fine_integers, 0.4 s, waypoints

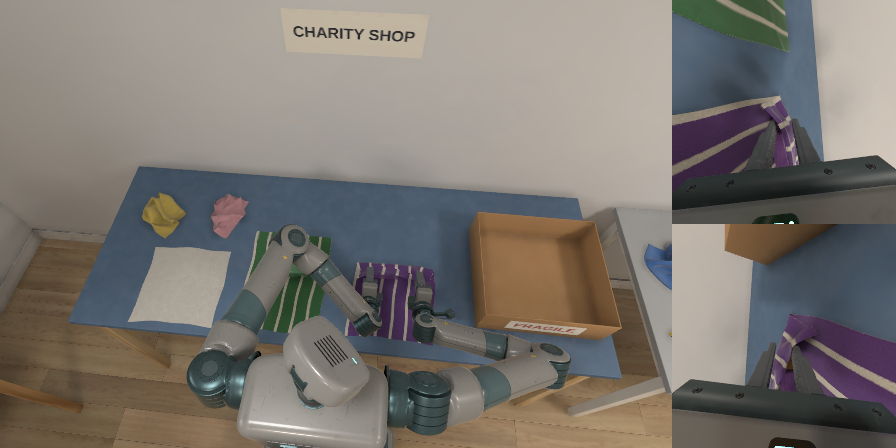R 548 -283 872, 86 0 -51, -51 0 -86, 30. L 549 -107 872, 86 0 -51, 51 -1 86, 30. Base. Camera -100 -79 2245, 53 7 -85, 11 -99 -2
54844,-28292,87185,-15862,15919,-9068,3032,54879,-10725,87199,15957,15872,9157,2980,0,0,0

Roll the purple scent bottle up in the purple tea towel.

51857,-28058,88111,-16789,16673,-8340,4132,51848,-10600,88127,16642,16783,8244,3580,-5,-4,-5
